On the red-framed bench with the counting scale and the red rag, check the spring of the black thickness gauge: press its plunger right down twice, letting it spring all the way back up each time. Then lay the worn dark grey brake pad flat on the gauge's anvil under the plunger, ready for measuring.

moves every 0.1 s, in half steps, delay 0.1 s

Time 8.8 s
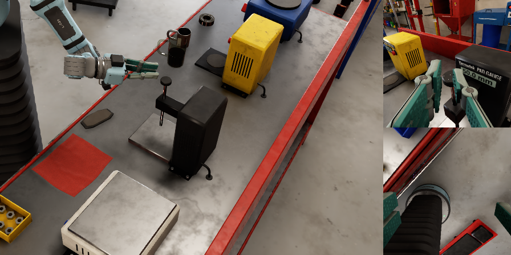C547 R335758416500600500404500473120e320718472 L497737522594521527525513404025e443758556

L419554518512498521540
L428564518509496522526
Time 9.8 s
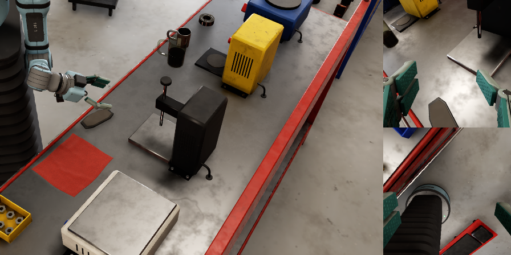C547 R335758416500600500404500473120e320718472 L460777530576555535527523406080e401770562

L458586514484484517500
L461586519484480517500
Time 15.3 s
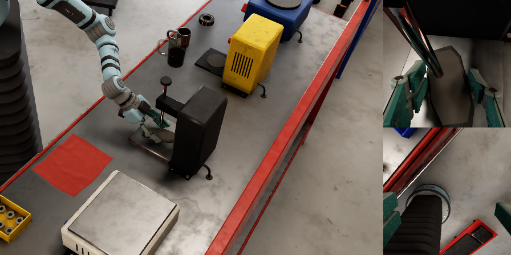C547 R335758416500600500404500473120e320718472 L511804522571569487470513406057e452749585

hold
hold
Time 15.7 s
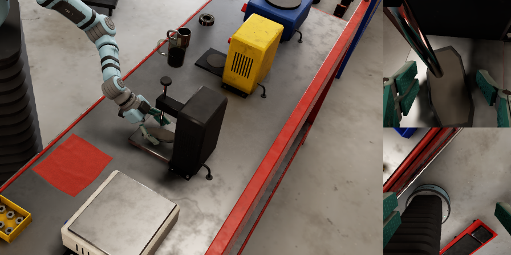C547 R335758416500600500404500473120e320718472 L511804522571569487470513406081e452749585

hold
L491496504500500500510
L473486509
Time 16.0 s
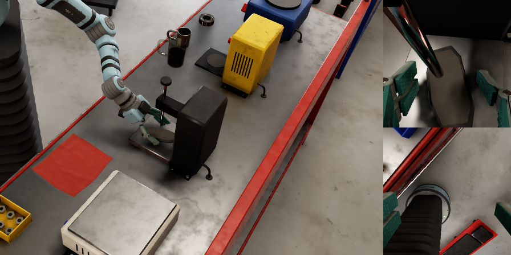C547 R335758416500600500404500473120e320718472 L511804522571569487470513406081e452749585

L450476516
L427472523
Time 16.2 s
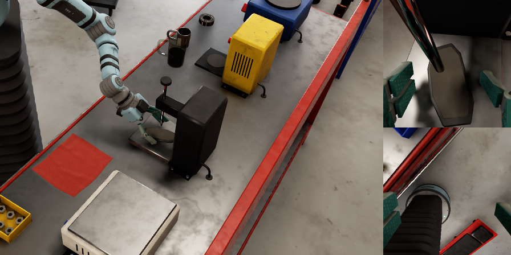C547 R335758416500600500404500473120e320718472 L508802523571569487470513406091e452748587

L411470528
L406468531
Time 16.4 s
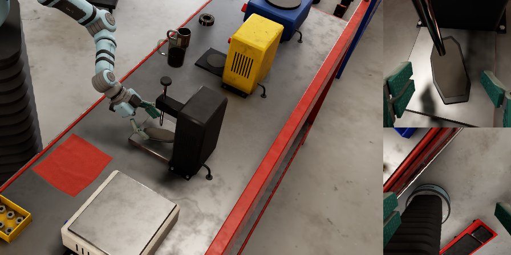C547 R335758416500600500404500473120e320718472 L500799525571569487470513406091e451747592

L416470528500498500500
L433474522
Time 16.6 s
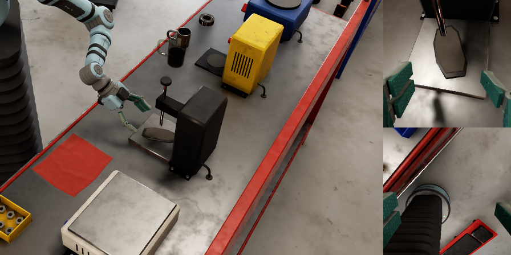C547 R335758416500600500404500473120e320718472 L490795529571569486469513406091e449747596

L455484513
L480494505
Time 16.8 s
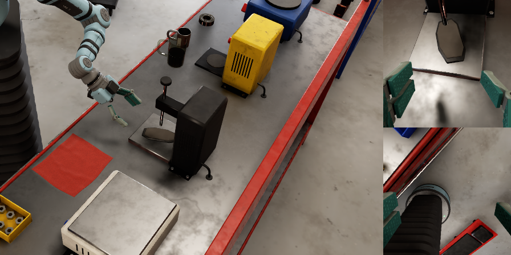C547 R335758416500600500404500473120e320718472 L481792532571569486470512406091e444749600

hold
hold
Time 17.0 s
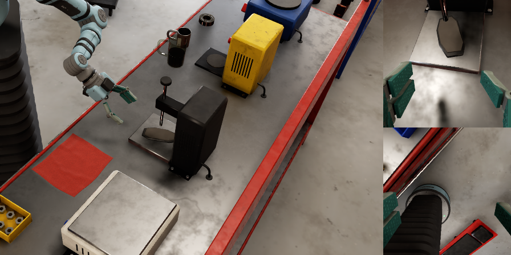C547 R335758416500600500404500473120e320718472 L479791532571569486470513405091e443750600

hold
hold
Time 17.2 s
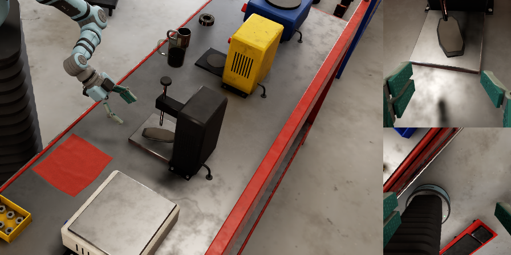C547 R335758416500600500404500473120e320718472 L480791532571569487470513405091e443750600

hold
hold
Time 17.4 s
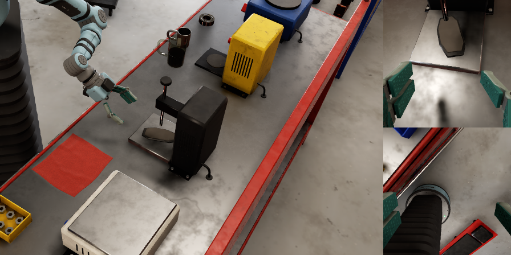C547 R335758416500600500404500473120e320718472 L480791532571569487470513405091e443750599

hold
hold
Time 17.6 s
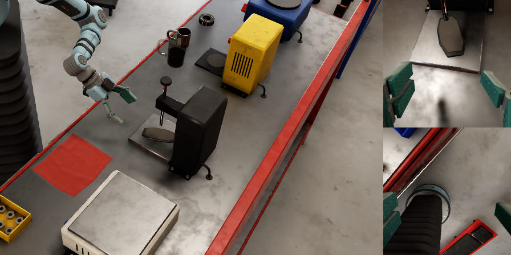C547 R335758416500600500404500473120e320718472 L479791532571569487470513405091e443750599

hold
hold
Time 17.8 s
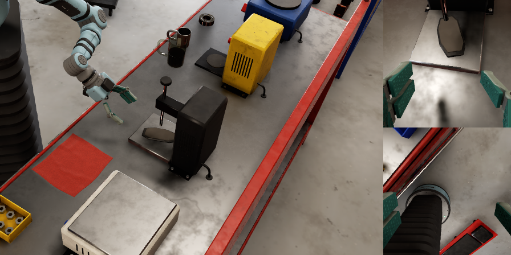C547 R335758416500600500404500473120e320718472 L479791532571569487470513405091e443750599

hold
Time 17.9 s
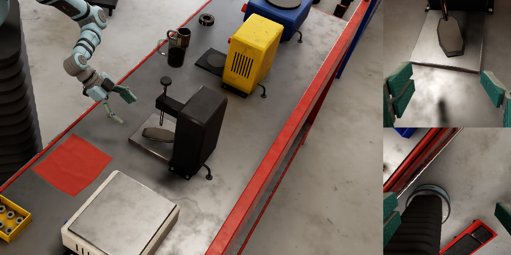C547 R335758416500600500404500473120e320718472 L480791532571569487470513405091e443750599

hold
hold
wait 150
done
